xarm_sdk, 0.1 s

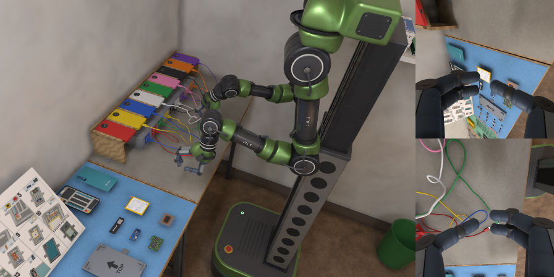R 420 -32 117, 3 6 -100, -100 2 -3, 15, tips 0 -17 130, 12 15 131, -12 15 131. L 390 315 167, 61 20 -77, -79 6 -61, 14, tips 0 16 129, 12 -15 131, -12 -15 131. Base. Camera 76 1048 1063, 22 -70 -68, -92 -37 9
right.set_servo_cartesian([420.2, -32.3, 117.1, -178.1, 3.7, -91.1])
right.set_gripper_position(99)
right.move_thumb(0.0, -16.5, 129.8)
right.move_index(11.5, 15.5, 131.0)
right.move_middle(-11.5, 15.1, 130.8)
left.set_servo_cartesian([390.1, 315.1, 167.1, -141.7, 11.4, -85.4])
left.set_gripper_position(97)
left.move_thumb(0.0, 16.3, 129.4)
left.move_index(11.5, -15.4, 130.9)
left.move_middle(-11.5, -15.0, 130.7)
base.move(0.0, 0.0, 0.0)

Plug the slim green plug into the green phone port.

right.set_servo_cartesian([404.4, 17.8, 89.6, -177.8, 4.3, -78.5])
right.set_gripper_position(100)
right.move_thumb(0.0, -16.5, 129.9)
right.move_index(11.5, 16.0, 131.3)
right.move_middle(-11.5, 15.5, 131.3)
left.set_servo_cartesian([385.9, 320.0, 161.6, -140.1, 4.6, -74.7])
left.set_gripper_position(96)
left.move_thumb(0.0, 16.5, 129.5)
left.move_index(11.5, -15.6, 131.1)
left.move_middle(-11.5, -14.8, 130.7)
base.move(0.2, 0.0, 0.0)
